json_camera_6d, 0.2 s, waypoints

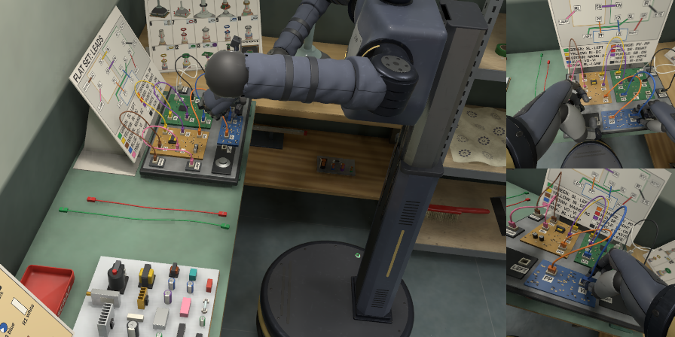R -71 -172 1831, -21 88 42, -97 -24 2, 0, tips 15 37 124, 17 55 126, 7 45 63, -10 43 56, -22 41 51. L -87 -170 1633, 12 31 94, 97 -25 -4, 21, tips 17 -21 106, 17 -72 108, 7 -44 74, -10 -40 66, -21 -39 60. Base. Camera 1899, 7 -75 -65
{"right": {"position": [-0.071, -0.172, 1.831], "rotation": [-0.124, 0.407, -0.905, -0.970, -0.244, 0.023], "gripper": 0.000, "thumb": [0.015, 0.037, 0.124], "index": [0.017, 0.055, 0.126], "middle": [0.007, 0.045, 0.063], "ring": [-0.010, 0.043, 0.056], "little": [-0.022, 0.041, 0.051]}, "left": {"position": [-0.087, -0.170, 1.633], "rotation": [-0.226, -0.915, 0.334, 0.966, -0.254, -0.042], "gripper": 0.021, "thumb": [0.017, -0.021, 0.106], "index": [0.017, -0.072, 0.108], "middle": [0.007, -0.044, 0.074], "ring": [-0.010, -0.040, 0.066], "little": [-0.021, -0.039, 0.060]}, "base": [0.000, 0.000, 0.000]}

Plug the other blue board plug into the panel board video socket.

{"right": {"position": [-0.070, -0.172, 1.832], "rotation": [-0.127, 0.410, -0.903, -0.970, -0.240, 0.027], "gripper": 0.000, "thumb": [0.017, 0.049, 0.120], "index": [0.018, 0.044, 0.122], "middle": [0.007, 0.044, 0.063], "ring": [-0.010, 0.043, 0.056], "little": [-0.021, 0.041, 0.052]}, "left": {"position": [-0.088, -0.170, 1.633], "rotation": [-0.226, -0.915, 0.335, 0.966, -0.254, -0.042], "gripper": 0.021, "thumb": [0.017, -0.021, 0.106], "index": [0.017, -0.072, 0.108], "middle": [0.007, -0.044, 0.074], "ring": [-0.010, -0.040, 0.066], "little": [-0.021, -0.039, 0.060]}, "base": [0.000, 0.000, 0.000]}
